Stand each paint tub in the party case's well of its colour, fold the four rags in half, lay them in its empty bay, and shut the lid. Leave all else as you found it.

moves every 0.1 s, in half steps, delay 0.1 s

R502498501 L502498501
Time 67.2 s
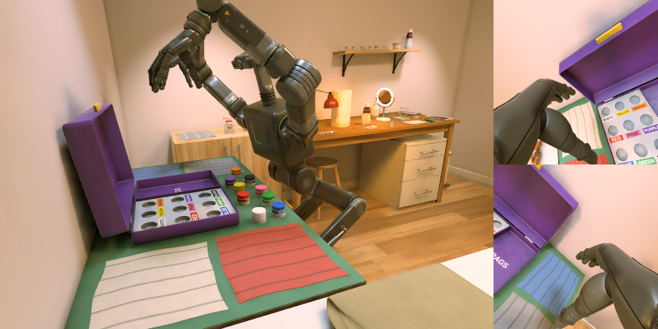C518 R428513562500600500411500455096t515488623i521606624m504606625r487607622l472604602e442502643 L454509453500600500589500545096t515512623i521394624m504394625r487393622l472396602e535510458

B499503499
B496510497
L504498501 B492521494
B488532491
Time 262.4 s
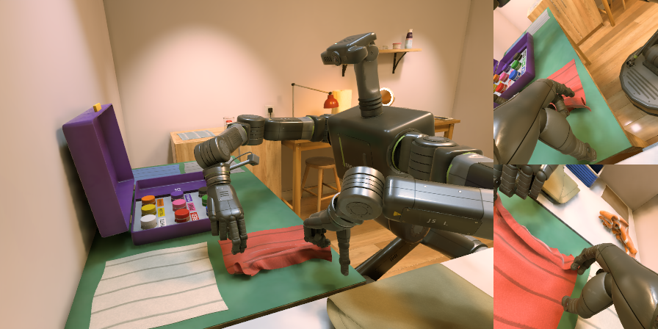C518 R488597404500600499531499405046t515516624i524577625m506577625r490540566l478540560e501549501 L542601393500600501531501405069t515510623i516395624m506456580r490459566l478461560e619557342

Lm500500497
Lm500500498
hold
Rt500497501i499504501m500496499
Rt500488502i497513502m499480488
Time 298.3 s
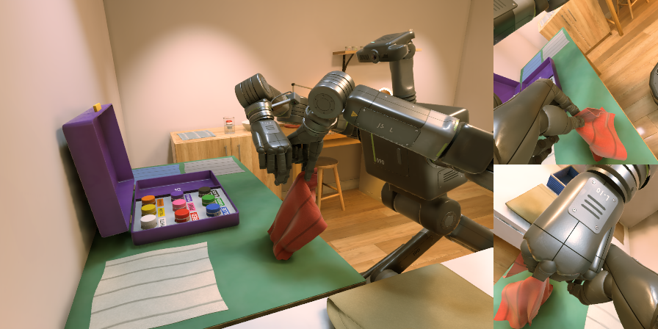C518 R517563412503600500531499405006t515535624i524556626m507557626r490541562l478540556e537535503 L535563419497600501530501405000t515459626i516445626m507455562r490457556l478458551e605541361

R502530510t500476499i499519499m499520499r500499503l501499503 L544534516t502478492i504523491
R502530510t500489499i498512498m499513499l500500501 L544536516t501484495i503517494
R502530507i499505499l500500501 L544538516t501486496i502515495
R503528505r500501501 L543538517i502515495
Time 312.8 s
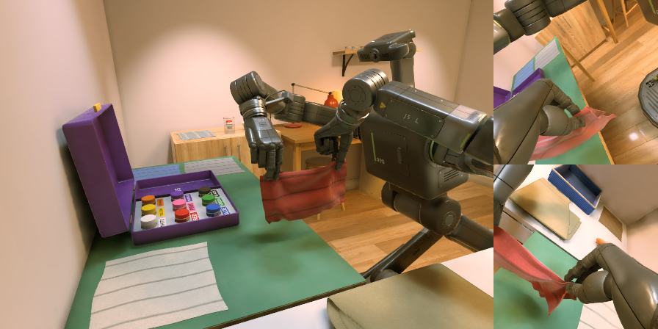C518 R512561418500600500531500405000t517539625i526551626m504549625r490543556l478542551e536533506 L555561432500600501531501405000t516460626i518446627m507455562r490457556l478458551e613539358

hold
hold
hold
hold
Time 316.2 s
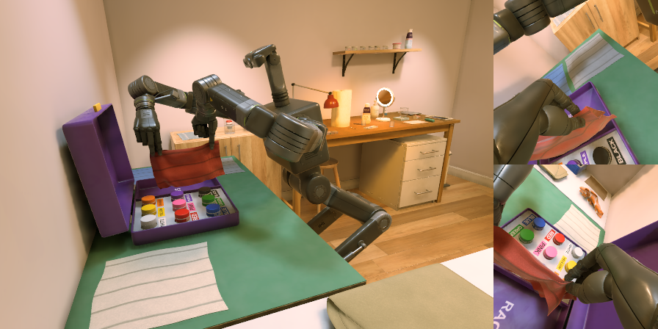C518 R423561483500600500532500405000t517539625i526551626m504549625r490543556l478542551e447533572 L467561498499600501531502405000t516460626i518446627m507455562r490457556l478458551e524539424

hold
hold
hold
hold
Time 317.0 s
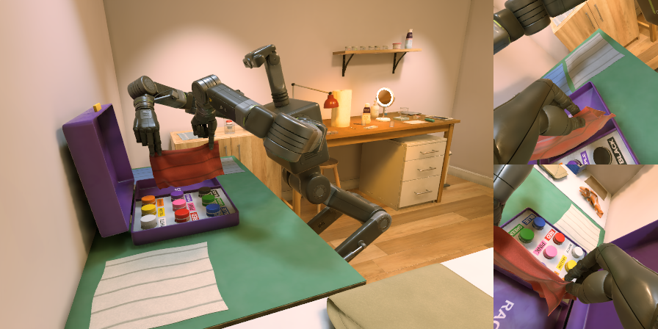C518 R423561484500600500532500405000t517539625i526551626m504549625r490543556l478542551e446533572 L466561498500600501531501405000t516460626i518446627m507455562r490457556l478458551e524539425

hold
R498498512 L498498512
R494500523 L492498522
R487500538 L486500535
R481500549 L481500549
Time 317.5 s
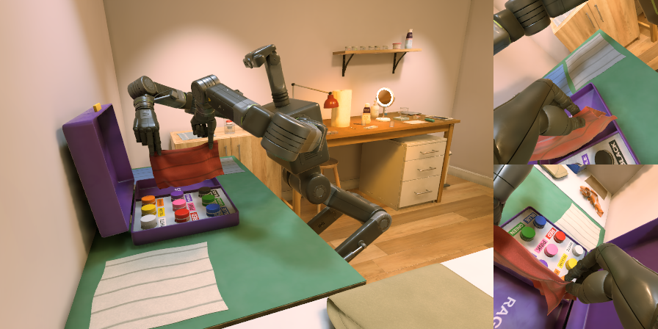C518 R421561487499600500532500405000t517539625i526551626m504549625r490543556l478542551e445534576 L465561502500600501531501405000t516460626i518446627m507455562r490457556l478458551e521539426

R475498562 L475500562
R472500575 L470500574e443478538
R466502586 L467502584
R463502592e484506570 L465500590499500502500t500484495i501516494
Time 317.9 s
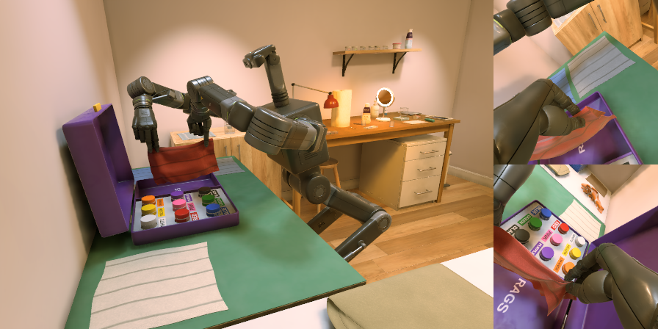C518 R415562502499600500532500405000t517539625i526551626m504549625r490543556l478542551e440535589 L458562516500600501531501405000t516460626i518446627m507455562r490457556l478458551e509535434

R463502592e490502569 L463502592i501515495
R465500590 L463502589t501483495i502517494
R463500592 L463502589t501481494i503519493
R462502590501502498500 L463502589500500500500t501479492i503522491e442484574
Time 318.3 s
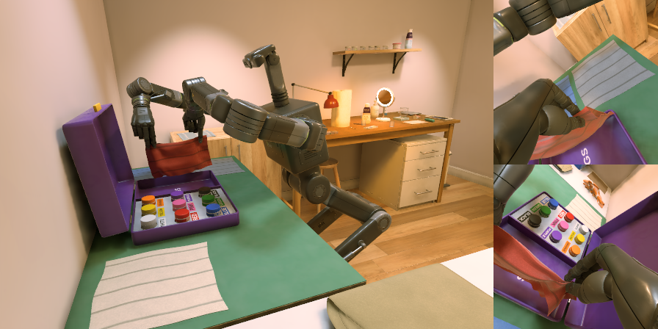C518 R407562521499600500532500405000t517539625i526551626m504549625r490543556l478542551e438537603 L450562535500600500531500405000t516459626i519445627m507455562r490457556l478458551e495531447

R464502584 L466502586t501477491i502523490
R469500578 L470500581t501475490i503525489
R474500566500500500500 L474500566t503475490i505527488
R480500553 L479500550
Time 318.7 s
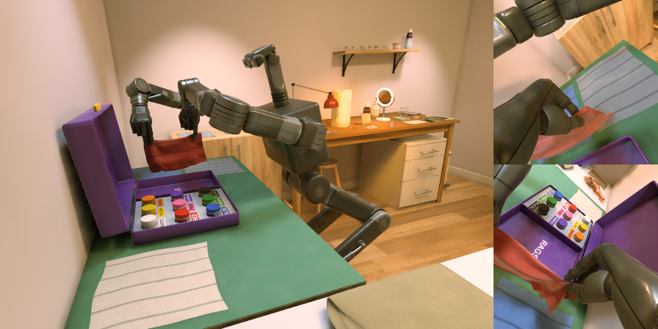C518 R400563537500600500531500405000t517539625i526551626m504549625r490543556l478542551e438539613 L443563551500600500531500405000t515458626i516445627m507455562r490457556l478458551e486529461

R485500537e501498514 L486498535t502477491i504525490
R491498524 L494498523t501483494i503519493
R498496512 L498498512t501486496i502516495e496492515
Le498498506
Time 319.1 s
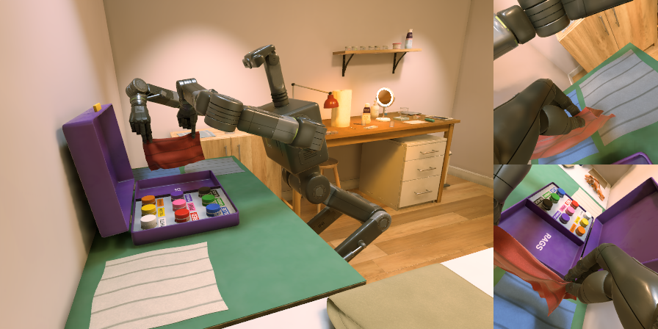C518 R397563543500600500531500405000t517539625i526551626m504549625r490543556l478542551e438539616 L440563557500600500531500405000t515460626i516446626m507455562r490457556l478458551e483528467

hold
L504498498500502500500t501485495
hold
hold
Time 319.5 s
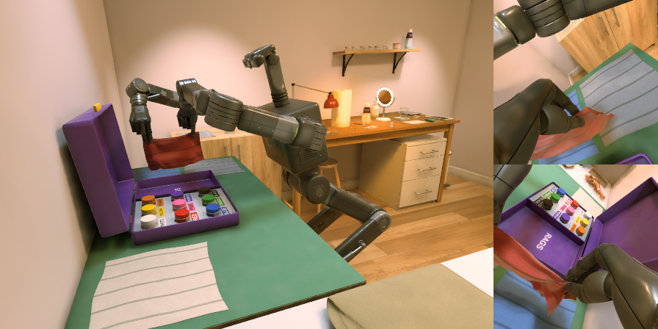C518 R397563543500600500531500405000t517539625i526551626m504549625r490543556l478542551e438539616 L440563557500600500530500405000t515460626i516445626m507455562r490457556l478458551e483528467

hold
hold
R504498495 L504498495
hold
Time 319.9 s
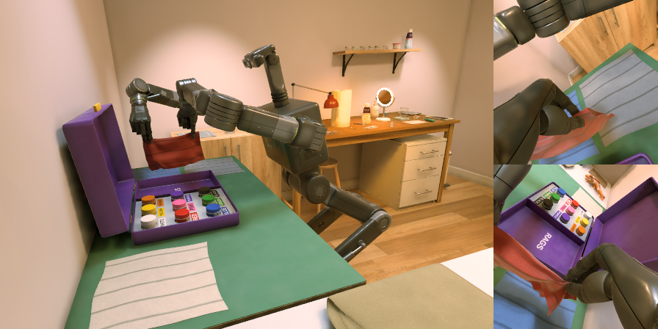C518 R397563543500600500531500405000t517539625i526551626m504549625r490543556l478542551e438539616 L441563557500600500530500405000t514460626i516446626m507455562r490457556l478458551e483528467

hold
hold
hold
hold
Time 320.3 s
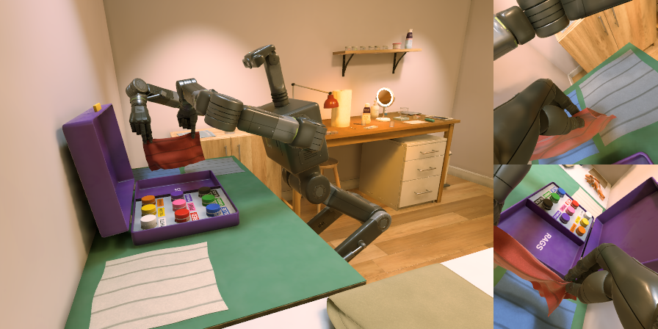C518 R397563543500600500531500405000t517539625i526551626m504549625r490543556l478542551e438539616 L441563557500600500530500405000t514459626i516446626m507455562r490457556l478458551e483529466

hold
hold
hold
hold
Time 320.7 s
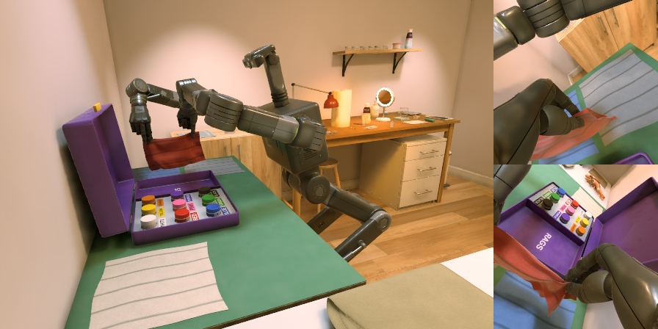C518 R397563543500600500531500405000t517539625i526551626m504549625r490543556l478542551e438539616 L441563557500600500530500405000t514459626i516446626m507455562r490457556l478458551e483529466

hold
hold
hold
hold
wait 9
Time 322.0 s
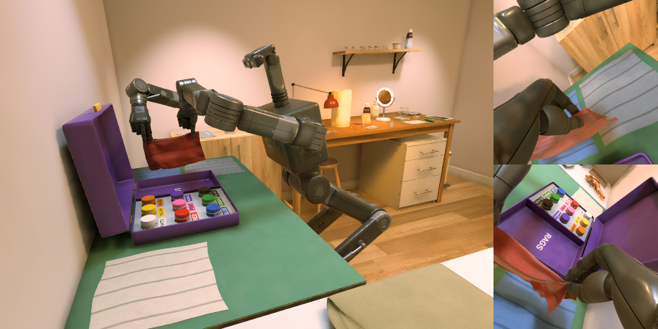C518 R397563543500600500531500405000t517539625i526551626m504549625r490543556l478542551e438539616 L441563557500600500530500405000t513459626i516446626m507455562r490457556l478458551e483529466

hold
hold
hold
hold
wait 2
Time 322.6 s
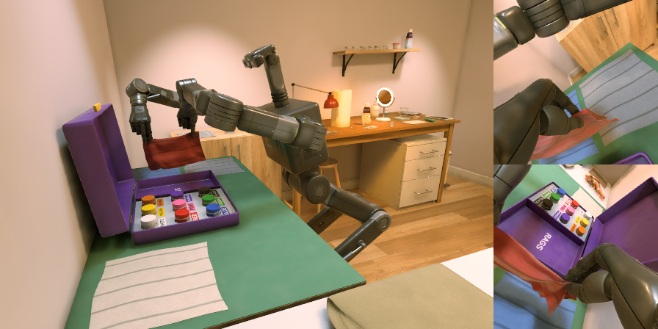C518 R397563543500600500531500405000t517539625i526551626m504549625r490543556l478542551e438539616 L441563557500600500530500405000t513459626i516446626m507455562r490457556l478458551e483529466

hold
hold
hold
hold
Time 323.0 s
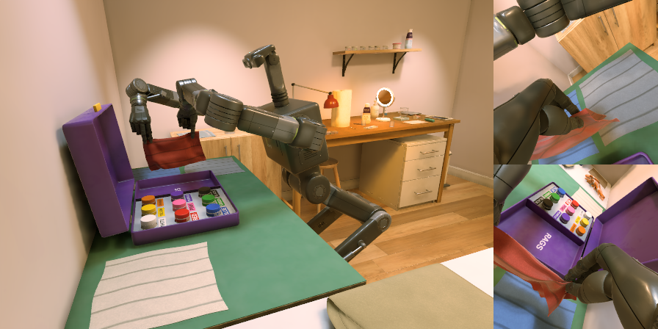C518 R397563543500600500531500405000t517539625i526551626m504549625r490543556l478542551e438539616 L441563557500600500530500405000t512459626i516446626m507455562r490457556l478458551e483529466

hold
hold
hold
hold
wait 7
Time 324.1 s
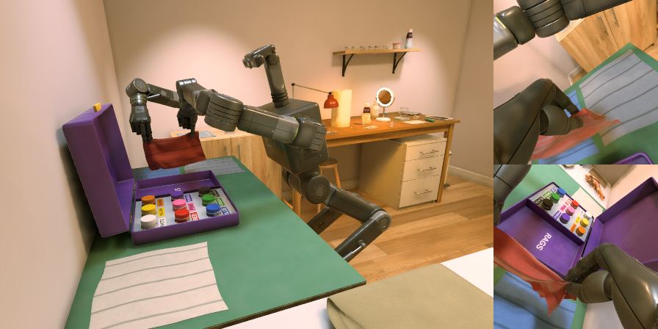C518 R397563543500600500531500405000t517539625i526551626m504549625r490543556l478542551e438539616 L441563557500600500530500405000t512459625i516446626m507455562r490457556l478458551e483529466

hold
hold
hold
hold
hold
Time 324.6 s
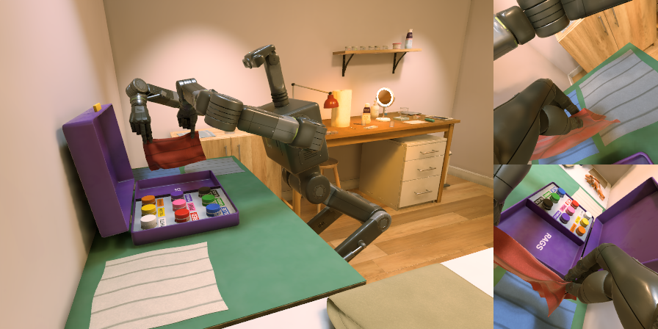C518 R397563543500600500531500405000t517539625i526551626m504549625r490543556l478542551e438539616 L441563557500600500530500405000t511459625i516446626m507455562r490457556l478458551e483529466

hold
hold
hold
hold
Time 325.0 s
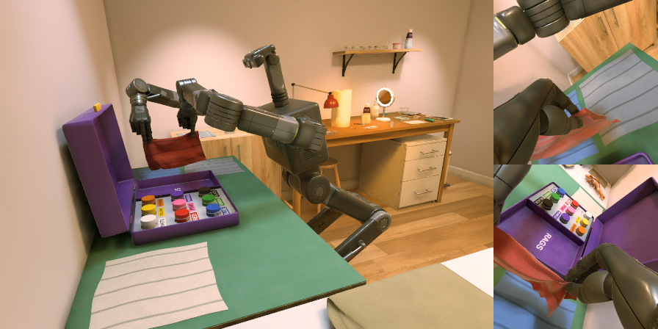C518 R397563543500600500531500405000t517539625i526551626m504549625r490543556l478542551e438539616 L441563557500600500530500405000t511459625i516446626m507455562r490457556l478458551e483529466

hold
hold
hold
hold
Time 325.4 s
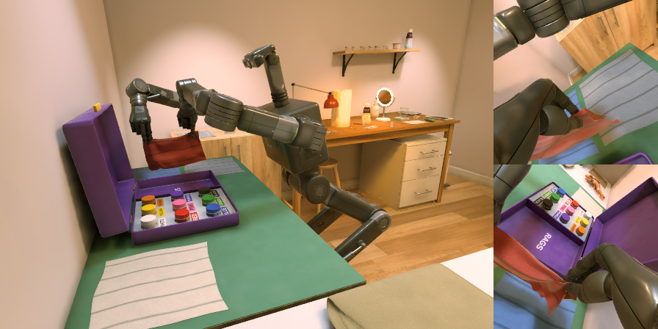C518 R397563543500600500531500405000t517539625i526551626m504549625r490543556l478542551e438539616 L441563557500600500530500405000t511459625i516446626m507455562r490457556l478458551e483529466

hold
hold
hold
hold
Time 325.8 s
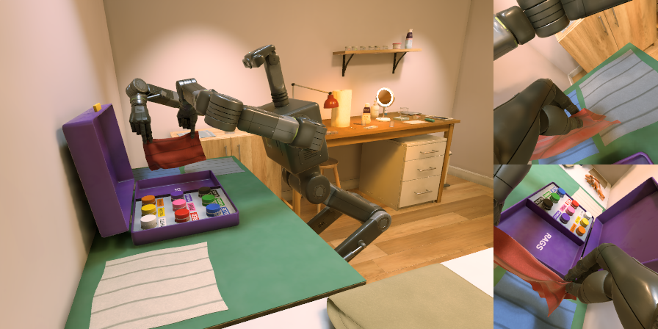C518 R397563543500600500531500405000t517539625i526551626m504549625r490543556l478542551e438539616 L441563557500600500530500405000t511459625i516446626m507455562r490457556l478458551e483529466

hold
hold
hold
hold
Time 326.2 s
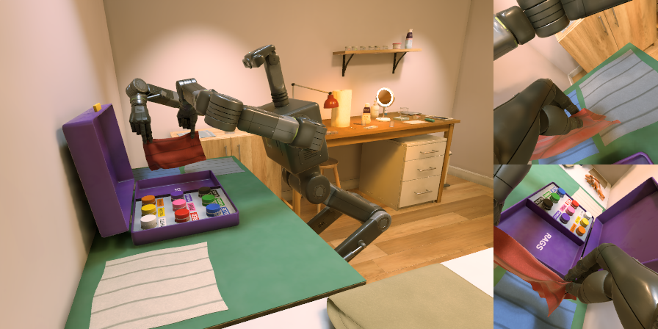C518 R397563543500600500531500405000t517539625i526551626m504549625r490543556l478542551e438539616 L441563557500600500530500405000t511459625i516446626m507455562r490457556l478458551e483529466

hold
hold
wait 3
R502506494 L504506495
R502518491 L502518491
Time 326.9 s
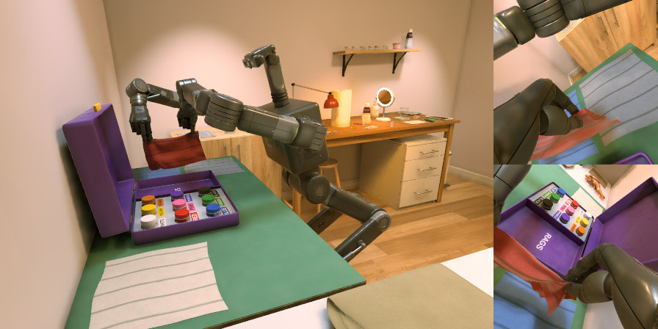C518 R397563543500600500531500405000t517539625i526551626m504549625r490543556l478542551e438539616 L441563557500600500530500405000t511459625i516446626m507455562r490457556l478458551e483529466

R501530486 L501530486
R501536483 L501538483500498500500e503514484
R505538478 L505538478e505518478
R509534474500500503500 L509534474e507522472
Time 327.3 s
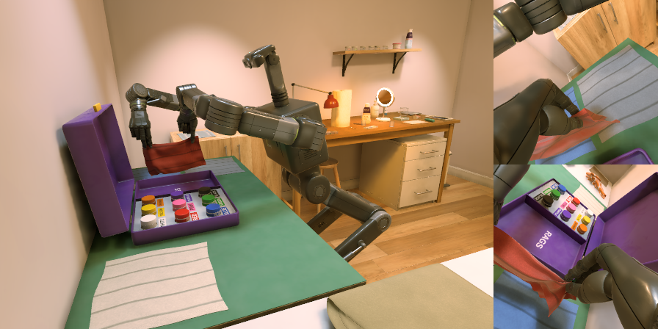C518 R397570540500600500531500405000t517539625i526551626m504549625r490543556l478542551e437543615 L440570554500600500531500405000t511459625i516446626m507455562r490457556l478458551e484532462

R512528466 L511530468e510522469
R513522462 L513524462e515516466
R515520460 L515520460
R516518461 L515520460
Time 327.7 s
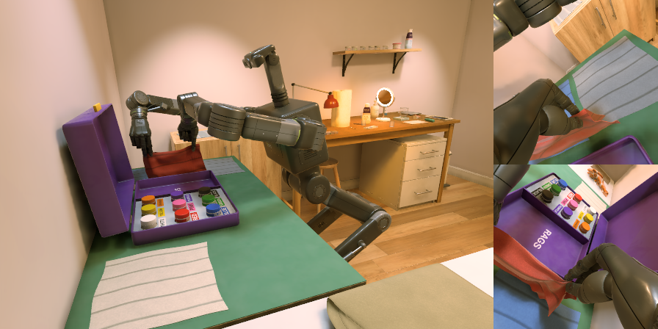C518 R398577533499600500531501405000t517539625i526551626m504549625r490543556l478542551e437545611 L442577547500600500531500405000t511459625i516446626m507455562r490457556l478458551e487535455

R516520461 L515520460
R515520460 L515520460
R513522462 L513520462
R515522463e499506476 L515524463
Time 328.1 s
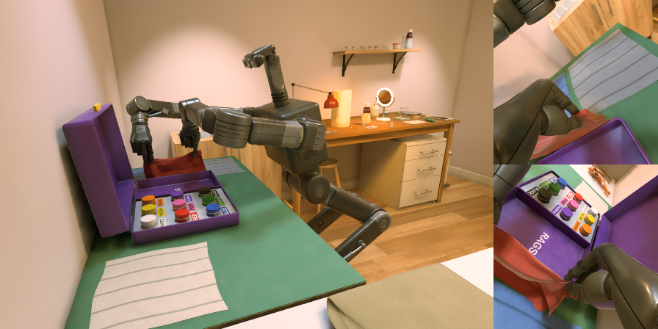C518 R401581525499600500531501405000t517539625i526551626m504549625r490543556l478542551e436547607 L445581539500600500531500405000t511459625i516446626m507455562r490457556l478458551e491539448

R514526465 L515526466
R514526467 L512526466e520512475
R513528469 L511528468e520514475
R513528469 L513530469
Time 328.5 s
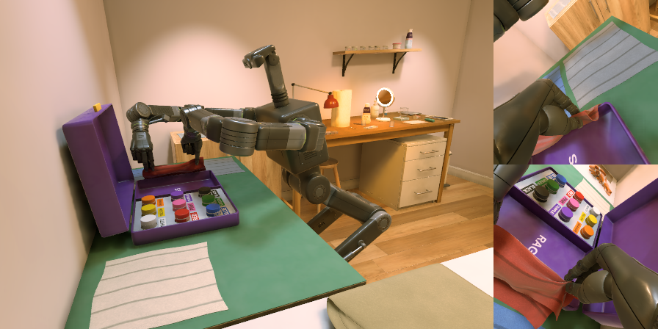C518 R404587517499600500531501405000t517539625i526551626m504549625r490543556l478542551e436549602 L447587532500600500531500405000t511459625i516446626m507455562r490457556l478458551e496542442

R513532469 L513532469
R511530470 L510530469
R511532470 L511532470
R511530470 L511532470
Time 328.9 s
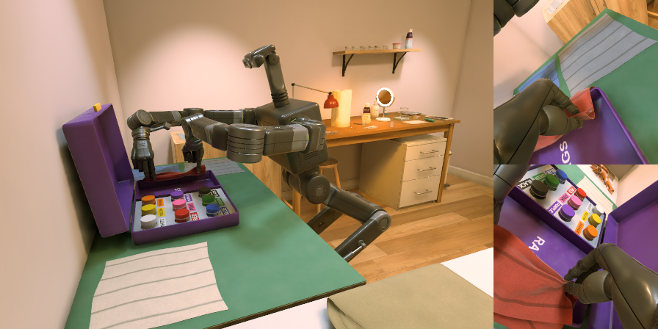C518 R406594511499600500531501405000t517539625i526551626m504549625r490543556l478542551e436553597 L449594525500600500531500405000t511459625i516446626m507455562r490457556l478458551e500547438

R513528469 L514530467
R514526467 L514524465
R515520463 L514520465
R516516461 L515516463e527508480
